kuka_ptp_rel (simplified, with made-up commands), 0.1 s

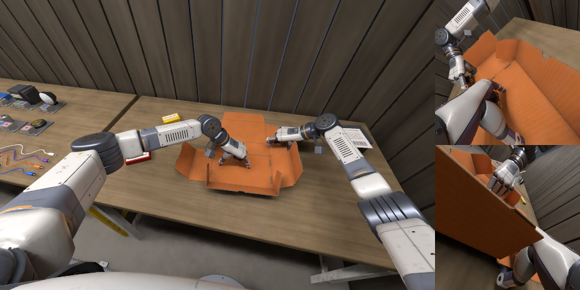R joints 52 23 -38 52 87 -72 -80, 665 -162 14, 13 16 -98, 12 98 17, 29, tips 16 16 107, 16 78 108, 6 44 74, -10 41 66, -21 39 60. L joints 64 27 -81 82 92 -54 -44, 543 11 13, 1 -1 -100, -4 100 -1, 72, tips 15 14 122, 15 -103 124, 6 -43 74, -10 -40 66, -22 -39 59. Torso joints 681. Base. Camera 124 14 591, 66 11 -74, 17 -99 0

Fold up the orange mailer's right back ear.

R: PTP_REL {A1 0.46, A2 -0.27, A3 -0.32, A4 2.21, A5 -0.73, A6 -0.10, A7 2.85}
R: GRIP(28.8)
L: GRIP(56.4)
